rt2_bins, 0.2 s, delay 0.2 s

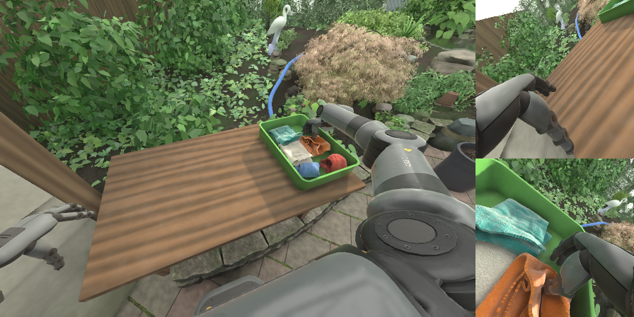R 645 -624 39, 1 0 -100, 100 -8 1, 40, tips 17 17 123, 26 73 125, 6 73 125, -15 77 121. L 382 321 171, 17 -5 -98, -92 35 -18, 96, tips 16 13 121, 29 -104 124, 6 -107 125, -18 -107 121. Base. Camera 125 -26 596, 64 -23 -73, -33 -94 0

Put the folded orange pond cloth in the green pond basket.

0 128 128 136 128 126 128 130 128 128 128 128 129 128 128 129 128 128 128 128 128 128 128 128 128 128 0 128 128 128 128 128 128 128 128 128 128 128 128 128 128 128
